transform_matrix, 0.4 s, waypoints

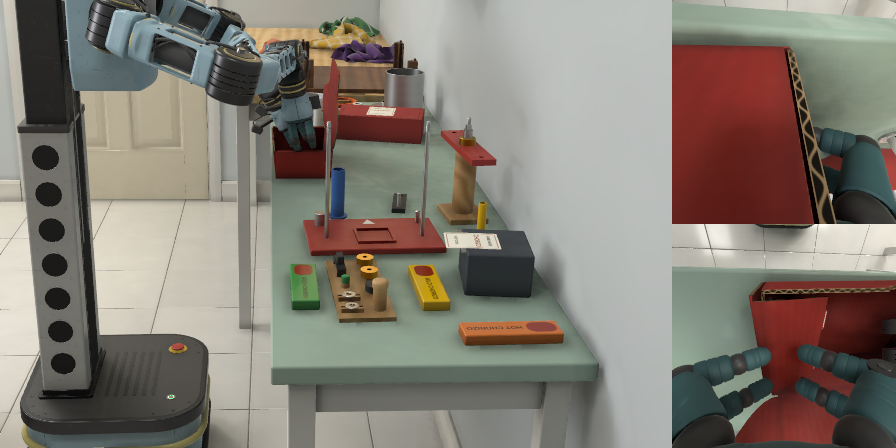R 455 -64 63, 21 8 -97, -1 100 8, 22, tips 17 -19 107, 19 19 110, -19 19 109, -19 -19 109. L 475 135 9, 54 8 -84, -4 100 7, 3, tips 19 7 108, 19 -12 106, -19 -12 107, -19 7 108. Base. Camera 327 -2090 644, 9 93 -35, 100 -9 2
right matrix: -0.978 -0.011 0.208 0.455 0.007 0.996 0.084 -0.064 -0.209 0.084 -0.974 0.063; gripper: 0.022; thumb: 0.017 -0.019 0.107; index: 0.019 0.019 0.110; middle: -0.019 0.019 0.109; ring: -0.019 -0.019 0.109
left matrix: -0.841 -0.038 0.539 0.475 0.007 0.997 0.081 0.135 -0.540 0.072 -0.838 0.009; gripper: 0.003; thumb: 0.019 0.007 0.108; index: 0.019 -0.012 0.106; middle: -0.019 -0.012 0.107; ring: -0.019 0.007 0.108
base: 0.000 0.000 0.000

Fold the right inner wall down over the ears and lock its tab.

right matrix: -0.975 -0.016 0.222 0.457 0.005 0.996 0.091 -0.068 -0.223 0.090 -0.971 0.057; gripper: 0.032; thumb: 0.018 -0.031 0.114; ring: -0.019 -0.018 0.109
left matrix: -0.830 -0.038 0.557 0.475 0.007 0.997 0.078 0.137 -0.558 0.069 -0.827 0.007; gripper: 0.000; thumb: 0.019 0.000 0.101; index: 0.019 -0.004 0.100; middle: -0.019 0.000 0.098; ring: -0.019 -0.005 0.097
base: 0.000 0.000 -0.001
